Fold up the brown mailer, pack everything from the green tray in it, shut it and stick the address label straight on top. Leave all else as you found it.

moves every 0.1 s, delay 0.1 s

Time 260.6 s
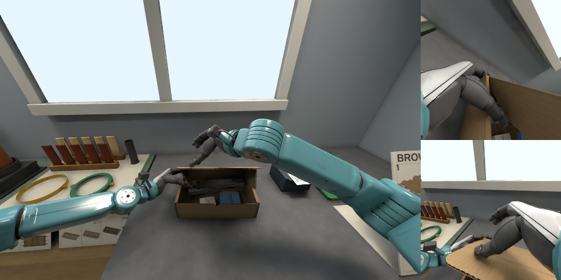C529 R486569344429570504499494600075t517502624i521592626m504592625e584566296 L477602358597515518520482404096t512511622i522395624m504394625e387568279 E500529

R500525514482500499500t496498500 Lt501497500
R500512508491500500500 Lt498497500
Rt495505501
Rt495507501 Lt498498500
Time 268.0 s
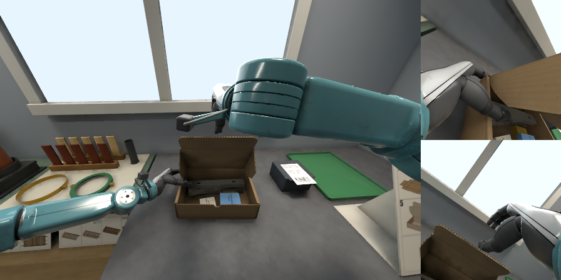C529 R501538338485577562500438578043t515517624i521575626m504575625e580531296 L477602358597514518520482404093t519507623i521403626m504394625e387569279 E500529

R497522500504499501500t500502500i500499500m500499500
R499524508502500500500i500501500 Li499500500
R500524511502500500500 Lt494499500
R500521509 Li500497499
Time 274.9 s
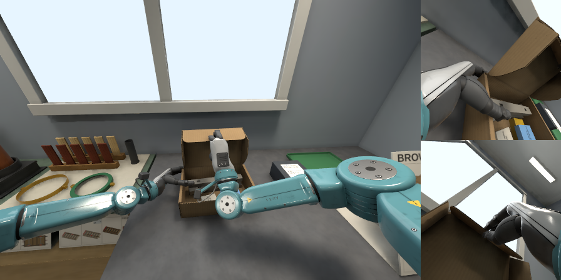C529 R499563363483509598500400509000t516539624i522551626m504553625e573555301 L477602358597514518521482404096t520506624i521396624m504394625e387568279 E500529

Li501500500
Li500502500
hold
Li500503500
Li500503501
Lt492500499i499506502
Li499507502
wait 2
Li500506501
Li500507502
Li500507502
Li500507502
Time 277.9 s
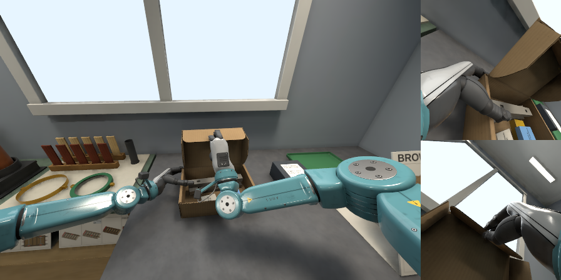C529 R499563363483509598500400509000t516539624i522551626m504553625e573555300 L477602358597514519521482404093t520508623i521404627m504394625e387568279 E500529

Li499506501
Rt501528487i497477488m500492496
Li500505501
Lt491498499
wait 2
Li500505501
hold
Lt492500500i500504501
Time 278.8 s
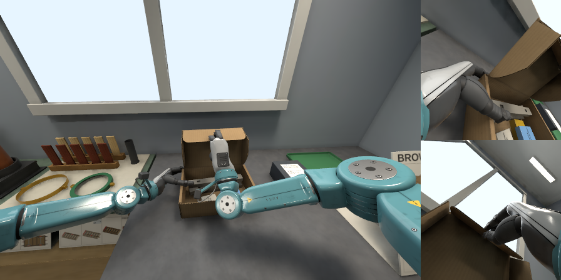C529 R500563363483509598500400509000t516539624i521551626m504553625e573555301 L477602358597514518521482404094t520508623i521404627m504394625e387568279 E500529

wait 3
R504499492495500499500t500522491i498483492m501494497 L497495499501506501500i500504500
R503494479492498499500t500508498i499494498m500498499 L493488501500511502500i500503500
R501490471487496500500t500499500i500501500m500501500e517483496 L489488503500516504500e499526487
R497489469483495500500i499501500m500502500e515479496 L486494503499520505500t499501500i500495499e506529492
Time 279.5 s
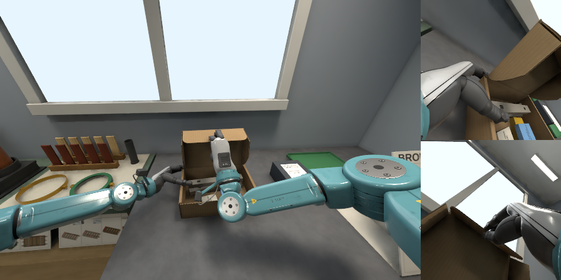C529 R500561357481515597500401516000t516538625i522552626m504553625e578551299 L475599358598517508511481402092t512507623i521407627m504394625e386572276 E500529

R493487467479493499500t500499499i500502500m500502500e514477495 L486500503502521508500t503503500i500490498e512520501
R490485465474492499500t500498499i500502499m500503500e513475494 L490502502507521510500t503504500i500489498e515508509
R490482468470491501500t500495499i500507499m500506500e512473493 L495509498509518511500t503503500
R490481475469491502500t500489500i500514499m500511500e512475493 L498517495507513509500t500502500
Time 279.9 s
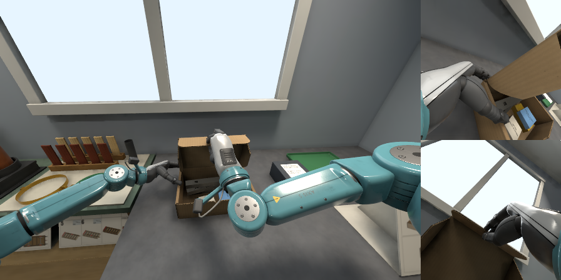C529 R497556342472546584496412546005t515535624i521554625m504556625e583541297 L470600358594529481485486402096t517510623i521396625m504394625e391578278 E500529

R491480484470490504500t500486500i500517500m500515500e513476491 L499518495504507506500t495503499
R492480491471490506500t500483501i500518501m500517501e513479490 L499514496t489505499
R492478496471491508500t500483501i500517501m500518501e511482491 L500509497502501502500t485506499
R492479498470491508500t500482500i500517500m500518500e509484492 Lt482506498
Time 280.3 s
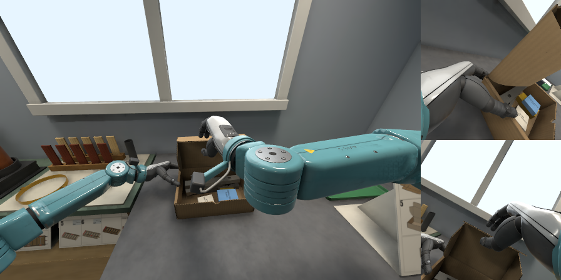C529 R493549335458573554492438578040t515519624i521574626m504574625e588532294 L470603357590536474477488403096t533509623i521395624m504394625e392578280 E500529

R494484499478493506500t500485500i500515500m500515500 L501508498t473505497
R498492499490496503500 Lt474505497
R499499500497499501500t500496500 Lt469502498
Lt469502498
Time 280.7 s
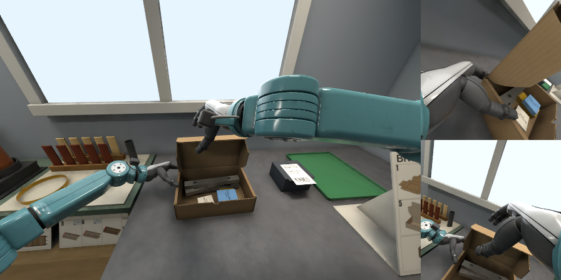C529 R490544333449581530489459591074t515502625i521591626m504591625e590530292 L470603357590536474477488403096t531512621i521395624m504394625e392578280 E500529

Lt468500497
Lt467499496
Lt472500497
Lt471500497
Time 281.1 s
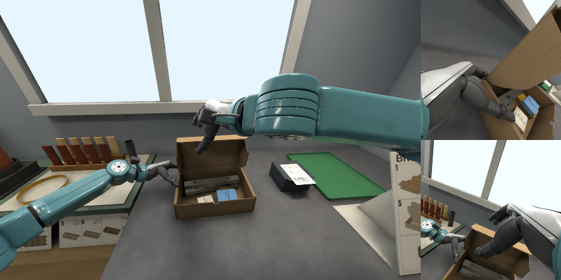C529 R490544333449581530489459591075t515502625i521592626m504591625e589530293 L470602357590536474478487403096t526512620i521395624m504394625e392578280 E500529

R499502502 Lt476502499
Lt475501499
Lt478503498
Lt477502499
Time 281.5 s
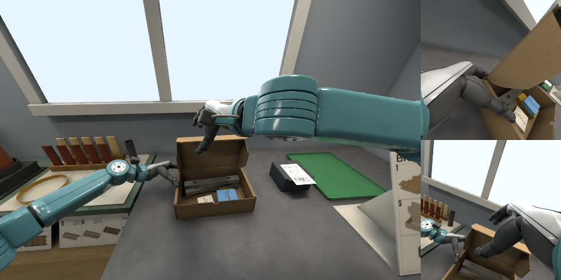C529 R490544334449581530489459591075t515502625i521592626m504591625e589530293 L470603357590536474478487403096t528513621i521395624m504394625e392578280 E500529

R499500501 Lt478502499
R498500504499499501500
R493500518497498505500 Lt476501498
R488500533494497509500 Lt473500498
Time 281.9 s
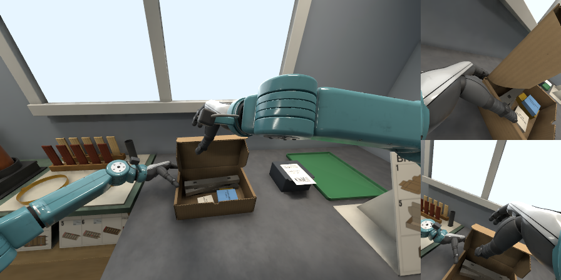C529 R490544335448580529489460591075t515502625i521592626m504591625e589531293 L470603357590536474478487403096t530514622i521395624m504394625e392578280 E500529

R483501544492496512500 Lt471500497
R481502549491495514500e484516510 Lt469499497
R482505550492495513500e480513510 Lt468498497
R485508548493497510500 Lt467497496
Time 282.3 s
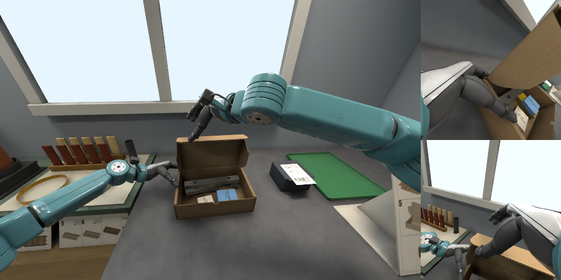C529 R482544352433573516489470595075t515502625i521592626m504591625e582537297 L470602357590536474478487403096t528514622i521395624m504394625e392578280 E500529

R490513541494498506500 Lt466497496
R494517532496499503500 Lt464496496
R497518518498500501500
R499517503499501500500 Lt467496496
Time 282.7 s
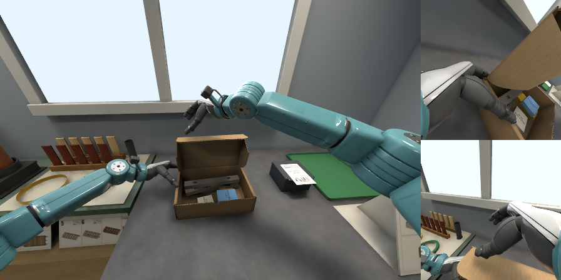C529 R478549367428569508488476596075t515502625i521592626m504591625e574542300 L470602357590536474478486404096t526514622i521395624m504394625e392577280 E500529

R501517486500501500500 Lt469496497
R503519475502500500500
R503522471503500500500 Lt470496497
R503524471501500500500e520513494
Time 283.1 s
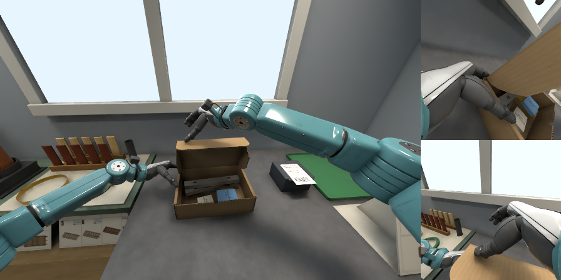C529 R479556360428568509489475596075t518502625i521592626m504591625e581547299 L470602357590536474478486404096t526514623i521395624m504394625e392577280 E500529

R502526473493500499500t497501500 Lt471496498
R502529478485500498500t496501500
R501531485477500497500 Lt472495498
R501533492473500496500t496501500
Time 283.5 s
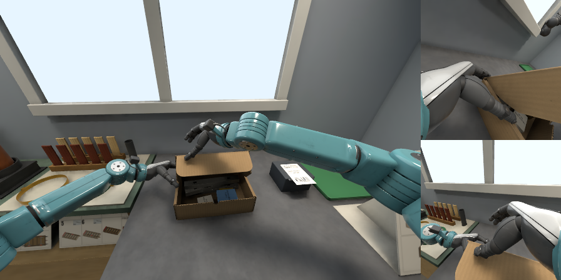C529 R480566349428570500489488599075t517502625i521592626m504591625e584549298 L470602357590536474477486404096t527514622i521395624m504394625e392578280 E500529

R500536496478500497500
R500538498488500498500t495502500
R502537496504500500500t495506500 Lt472495499
R502531493517500501500t495511501e515520493
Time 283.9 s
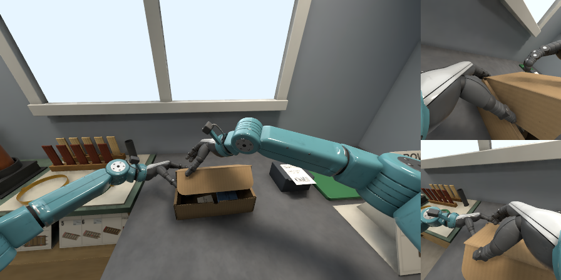C529 R480580345430570482488514598084t516492623i521592626m504591625e583555298 L470602357590536474477486404096t527514623i521395624m504394625e392578281 E500529

R502519496515500501500t495515501 Lt473495499
Rt494517501
R500504505t494518501 Lt471496498
R500504506t494519500
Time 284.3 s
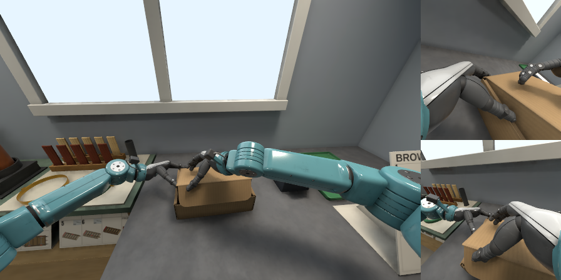C529 R481586342429570491487500599083t516494623i521592626m504591625e586558297 L469602357590536474477487404096t527512623i521395624m504394625e392578281 E500529

Rt495520500 Lt470497498
Rt495520500
Rt495520500
R500497506504501500500t495521499 Lt467497496
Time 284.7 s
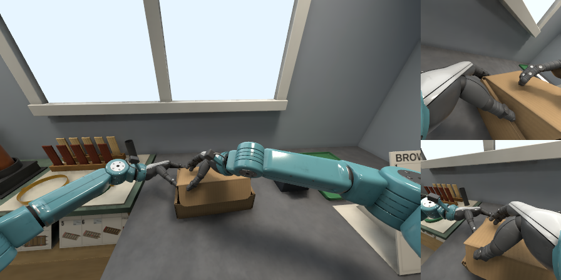C529 R481586342430570491487500599080t515497624i521592626m504591625e586558297 L469602357590536474477487404096t526511623i521395624m504394625e392578281 E500529

R500487505507500500500t495522499 Lt466497496
R500476506511499501500t496521499 Lt466497496
R500469508513499501500t496518499 Lt469498496
R500466508513500502500e502488500
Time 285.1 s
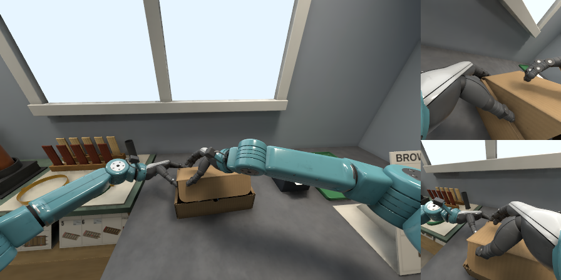C529 R480578342429570496486490598070t515506624i521592626m504591625e587555297 L470602357590535474477486404096t525512623i521395624m504394625e392577281 E500529

R501466506513500502500t496511500 Lt469498496
R502470498512500502500t496505500
R502475487509500501500t498499501 Lt469498496
R501482486506500501500t501491501
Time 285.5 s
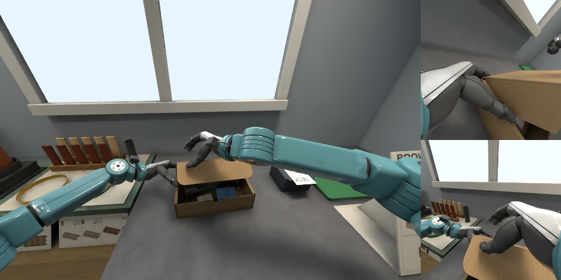C529 R481565342427568508486474596059t511517624i521592626m504591625e589552296 L470602357590535474477486404096t526513623i521395624m504394625e392577280 E500529

R500492493t503487501
Rt504488500
R499500501 Lt470498497
Lt470498497
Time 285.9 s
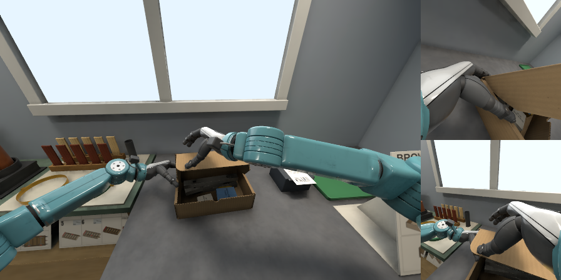C529 R481562339427568511487471595072t514504625i521592626m504591625e590551295 L470602357590535474477486404096t526513623i521395624m504394625e392577280 E500529

R499501502 Lt471498497
R499504507498499500500t500499500
R498509510497499499500 Lt470498497
R499517505496499499500
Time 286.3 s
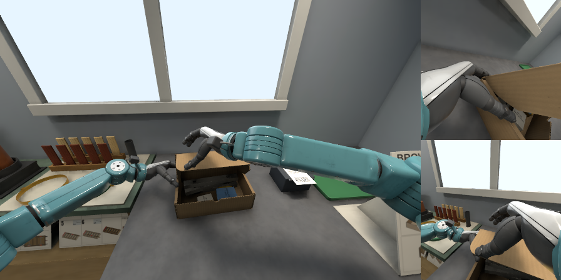C529 R481562340427568509486472595075t515502624i521592626m504591625e589551296 L470602357590536474477486404096t526513623i521395624m504394625e392577280 E500529

R500525498495500499500e502508499
R501530496494500499500e501510499
R501531499493500499500e500511499
R500531504493500499500t499501500e498511500
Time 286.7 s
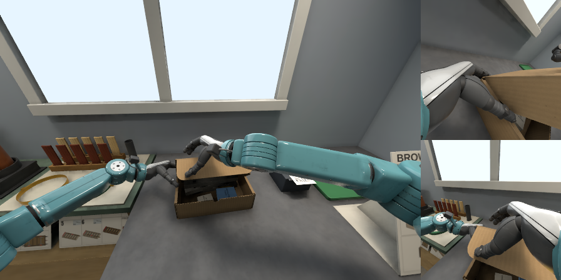C529 R481572339428569503485480597076t516501624i521592626m504591625e589555295 L470602357590536474477486404096t526513623i521395624m504394625e392577280 E500529

R499529508493500499500
R498525513493500499500t498502500
R498520515494500499500
R498512510
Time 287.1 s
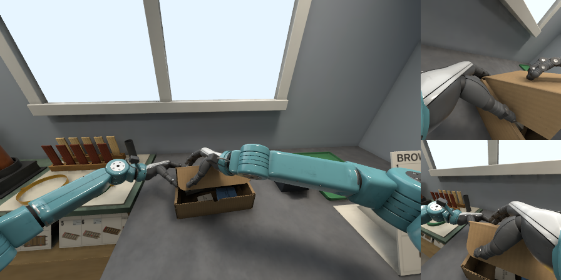C529 R481583342429570496484490598078t516499624i521592626m504592625e587558296 L470602357590536474477486404096t526513623i521395624m504394625e392577280 E500529

Rt498505501
R500502502t497506501
Rt498506501i500501500
Rt499509501i500499500m500498500
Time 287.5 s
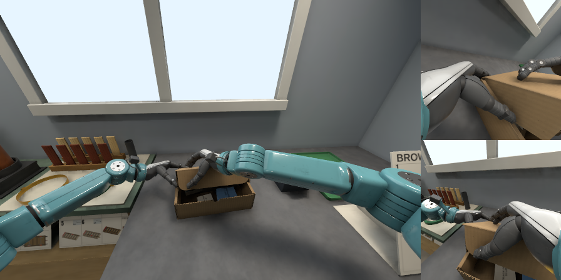C529 R480585344429570495484491598078t516499624i521592626m504592625e587558296 L470602357590536474477486404096t526514623i521395624m504394625e392577280 E500529

Rt500513501i500495500m500496500
Rt500519500i499491500m500494499 Lt470496498
Rt500516500m500494500
Rt500509500i500497500m499494500
